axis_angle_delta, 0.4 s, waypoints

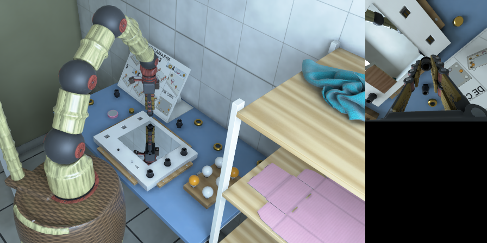R 643 4 111, 1 -1 -100, 90 43 1, 23. Base. Camera -645 -665 1307, 70 27 -66, 40 -92 5

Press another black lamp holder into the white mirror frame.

position: -0.9 5.4 -2.6; rotation: 0.09 -0.04 0.99 3.8; gripper: 1.5
base: 0.0 0.0 0.0
